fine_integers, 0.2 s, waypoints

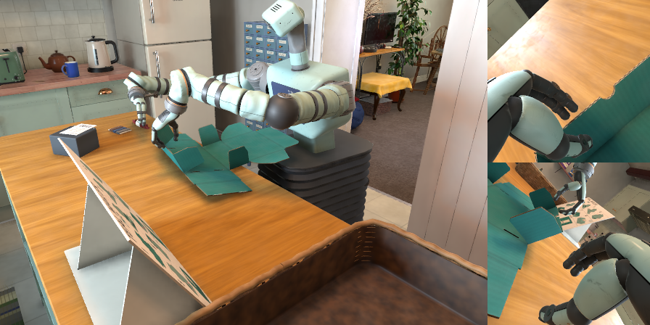R 604 -265 87, 10 43 -90, 21 87 44, 50, tips 13 8 104, 17 71 105, 3 71 105. L 606 51 116, -27 -23 -94, -96 11 25, 30, tips 12 -18 104, 18 -60 105, 3 -61 105. Base. Camera 912 1093 522, -44 -80 -41, -88 48 -1
60421,-26479,8711,3622,29882,6942,5020,1296,789,10435,1735,7064,10518,345,7075,10501,60579,5055,11625,18875,-20409,-273,3010,1249,-1795,10414,1772,-6047,10537,337,-6083,10507,0,0,0

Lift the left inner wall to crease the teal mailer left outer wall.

60403,-26513,6077,3622,29887,6850,5034,1295,789,10444,1731,7144,10481,349,7091,10502,62620,4691,9724,19561,-19713,-729,3041,1272,-1862,10427,1770,-6082,10534,340,-6029,10557,-4,-2,0
